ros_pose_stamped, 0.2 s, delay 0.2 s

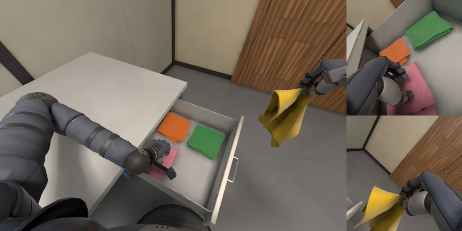R 509 -290 1018, 34 -1 -94, 94 -2 34, 0, tips 16 45 122, 21 60 126, 4 60 125, -13 53 121, -28 55 109. L 366 109 692, 4 -1 -100, -97 24 -5, 26, tips 15 -26 124, 21 -67 125, 4 -67 125, -13 -66 122, -28 -67 109. Base. Head 12 50. Camera 125 16 1279, 63 13 -76, 21 -98 0
right_pose: {position: {x: 0.5094, y: -0.2898, z: 1.0179}, orientation: {x: 0.703, y: 0.690, z: 0.120, w: 0.122}}
right_gripper: {position: 0.0002}
right_thumb: {thumb_x: 0.0162, thumb_y: 0.0447, thumb_z: 0.1219}
right_index: {index_x: 0.0209, index_y: 0.0598, index_z: 0.1262}
right_middle: {middle_x: 0.0040, middle_y: 0.0599, middle_z: 0.1250}
right_ring: {ring_x: -0.0127, ring_y: 0.0527, ring_z: 0.1211}
right_little: {little_x: -0.0281, little_y: 0.0547, little_z: 0.1092}
left_pose: {position: {x: 0.3661, y: 0.1093, z: 0.6915}, orientation: {x: -0.616, y: 0.787, z: -0.019, w: 0.014}}
left_gripper: {position: 0.0262}
left_thumb: {thumb_x: 0.0149, thumb_y: -0.0261, thumb_z: 0.1241}
left_index: {index_x: 0.0209, index_y: -0.0674, index_z: 0.1252}
left_middle: {middle_x: 0.0038, middle_y: -0.0672, middle_z: 0.1250}
left_ring: {ring_x: -0.0129, ring_y: -0.0656, ring_z: 0.1219}
left_little: {little_x: -0.0280, little_y: -0.0674, little_z: 0.1094}
base: {forward: 0.0000, left: 0.0000, turn_left: 0.000}
head: {pan: 0.210, tilt: 0.871}

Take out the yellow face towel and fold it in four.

right_pose: {position: {x: 0.5329, y: -0.2624, z: 1.0529}, orientation: {x: 0.711, y: 0.681, z: 0.122, w: 0.125}}
right_thumb: {thumb_x: 0.0188, thumb_y: 0.0688, thumb_z: 0.1091}
right_index: {index_x: 0.0201, index_y: 0.0405, index_z: 0.1186}
right_middle: {middle_x: 0.0048, middle_y: 0.0514, middle_z: 0.1213}
right_little: {little_x: -0.0280, little_y: 0.0547, little_z: 0.1092}
left_pose: {position: {x: 0.3956, y: 0.0880, z: 0.7612}, orientation: {x: -0.635, y: 0.771, z: -0.038, w: 0.018}}
left_gripper: {position: 0.0365}
left_thumb: {thumb_x: 0.0149, thumb_y: -0.0211, thumb_z: 0.1241}
left_index: {index_x: 0.0209, index_y: -0.0724, index_z: 0.1252}
left_middle: {middle_x: 0.0038, middle_y: -0.0733, middle_z: 0.1250}
left_ring: {ring_x: -0.0129, ring_y: -0.0726, ring_z: 0.1219}
left_little: {little_x: -0.0270, little_y: -0.0754, little_z: 0.1094}
base: {forward: 0.0002, left: 0.0000, turn_left: 0.000}
